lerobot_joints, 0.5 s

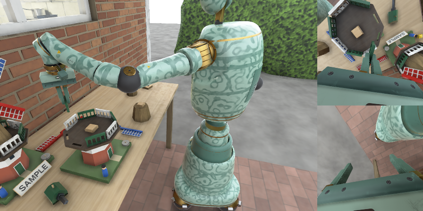R joints -38 -7 22 136 155 112 123, 134 -320 727, -1 0 -100, 0 100 0, 110. L joints 75 70 -39 62 125 -144 12, 448 630 1056, 1 0 -100, 49 87 1, 7. Torso joints 315. Base. Camera -206 943 1402, 48 -71 -51, -83 -55 -1
{"right_j1.pos": -37.6, "right_j2.pos": -6.5, "right_j3.pos": 22.1, "right_j4.pos": 136.2, "right_j5.pos": 154.5, "right_j6.pos": 112.3, "right_j7.pos": 123.3, "right_grip.pos": 100, "left_j1.pos": 75.0, "left_j2.pos": 70.3, "left_j3.pos": -38.7, "left_j4.pos": 62.0, "left_j5.pos": 125.5, "left_j6.pos": -144.1, "left_j7.pos": 12.1, "left_grip.pos": 6, "t1.pos": 315.4, "forward.pos": 0.0, "left.pos": 0.0, "turn_left.pos": 0.0}

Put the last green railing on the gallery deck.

{"right_j1.pos": -37.6, "right_j2.pos": -6.5, "right_j3.pos": 22.1, "right_j4.pos": 136.2, "right_j5.pos": 154.5, "right_j6.pos": 112.3, "right_j7.pos": 123.3, "right_grip.pos": 100, "left_j1.pos": 58.6, "left_j2.pos": 73.5, "left_j3.pos": -32.5, "left_j4.pos": 57.3, "left_j5.pos": 114.3, "left_j6.pos": -123.9, "left_j7.pos": -8.0, "left_grip.pos": 0, "t1.pos": 315.4, "forward.pos": -0.1, "left.pos": 0.0, "turn_left.pos": 0.0}
